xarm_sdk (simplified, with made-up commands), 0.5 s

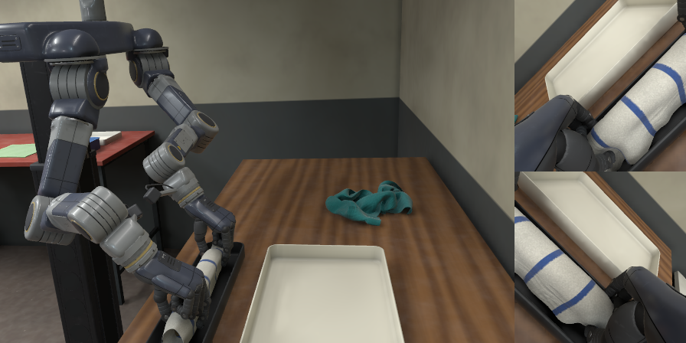R 386 -532 886, 0 0 -100, 98 18 -1, 18, tips 16 25 124, 15 70 126, 6 45 63, -10 43 56, -22 42 51. L 387 -306 887, 0 0 -100, -98 19 0, 10, tips 16 -28 125, 15 -60 126, 7 -45 63, -11 -43 56, -22 -42 51. Base. Camera 639 -1202 1351, -16 95 -28, 99 15 -6
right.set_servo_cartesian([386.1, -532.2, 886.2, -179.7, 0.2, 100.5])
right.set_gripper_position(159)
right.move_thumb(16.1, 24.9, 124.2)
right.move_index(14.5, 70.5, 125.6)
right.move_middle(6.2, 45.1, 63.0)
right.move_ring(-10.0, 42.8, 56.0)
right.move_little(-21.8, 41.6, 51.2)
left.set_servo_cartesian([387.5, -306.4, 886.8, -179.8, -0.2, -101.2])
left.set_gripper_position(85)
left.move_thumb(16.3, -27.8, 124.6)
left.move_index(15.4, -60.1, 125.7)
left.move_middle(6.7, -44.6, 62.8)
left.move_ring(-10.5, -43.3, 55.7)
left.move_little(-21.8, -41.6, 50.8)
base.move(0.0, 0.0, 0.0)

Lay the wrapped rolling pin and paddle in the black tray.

right.set_servo_cartesian([386.2, -533.7, 875.7, -180.1, -0.2, 101.4])
right.set_gripper_position(26)
right.move_thumb(16.2, 42.6, 119.3)
right.move_index(17.8, 52.2, 121.1)
right.move_middle(6.2, 45.2, 63.0)
right.move_ring(-10.3, 42.3, 56.3)
right.move_little(-21.3, 41.4, 51.5)
left.set_servo_cartesian([386.9, -308.8, 876.6, -179.8, -0.2, -100.7])
left.set_gripper_position(0)
left.move_thumb(16.2, -46.5, 119.2)
left.move_index(18.5, -41.1, 118.7)
left.move_middle(6.6, -44.5, 63.1)
left.move_ring(-10.3, -42.9, 55.7)
left.move_little(-21.3, -41.4, 51.1)
base.move(-0.1, 0.2, 0.0)
